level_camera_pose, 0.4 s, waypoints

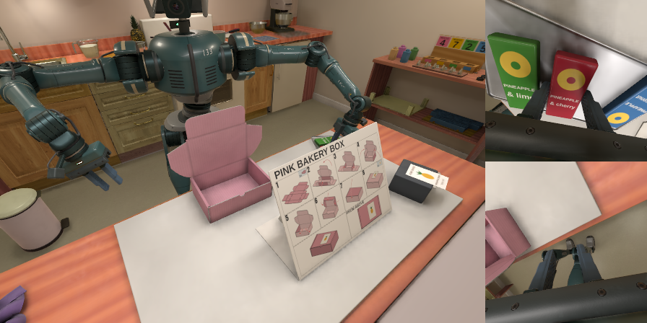R -386 458 494, 34 94 8, -91 35 -23, 34. L 404 593 855, -28 96 -5, 19 0 -98, 50. Base. Camera 1426, -1 61 79, 100 1 0
R404614373534594508409535477034 L601648464472596495519500402050 B500500500

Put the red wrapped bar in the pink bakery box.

R404615373 L601643464472596495519500402048
